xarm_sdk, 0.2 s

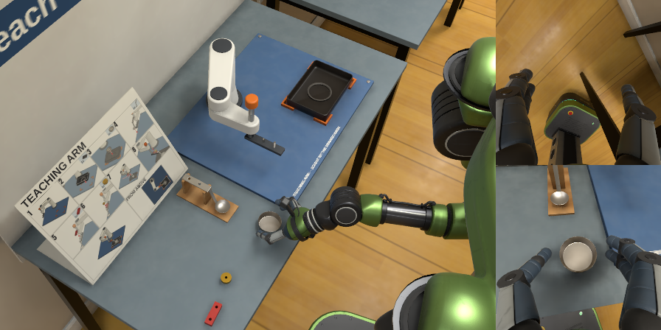R 414 -183 824, 69 -27 -67, -27 -96 11, 82, tips 0 -50 146, 12 49 147, -12 49 147. L 550 404 728, 14 -3 -99, 51 -85 10, 126, tips 0 75 145, 12 -74 147, -12 -74 147. Base. Camera 248 507 2092, 18 -54 -82, -94 -33 1
right.set_servo_cartesian([413.8, -183.3, 823.7, 170.6, -47.4, -8.9])
right.set_gripper_position(550)
right.move_thumb(0.0, -50.0, 145.7)
right.move_index(11.5, 48.8, 146.5)
right.move_middle(-11.5, 48.7, 146.7)
left.set_servo_cartesian([550.5, 403.7, 728.1, 174.1, -5.9, 31.4])
left.set_gripper_position(850)
left.move_thumb(0.0, 75.2, 145.4)
left.move_index(11.5, -74.1, 146.5)
left.move_middle(-11.5, -74.1, 146.5)
base.move(0.0, 0.0, 0.0)

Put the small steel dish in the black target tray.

right.set_servo_cartesian([418.8, -185.7, 808.2, 170.6, -47.3, -8.9])
right.set_gripper_position(552)
right.move_thumb(0.0, -49.7, 145.7)
right.move_index(11.5, 49.1, 146.5)
right.move_middle(-11.5, 48.6, 146.8)
left.set_servo_cartesian([550.4, 403.7, 728.3, 174.2, -5.8, 31.4])
base.move(-0.1, 0.0, 0.0)
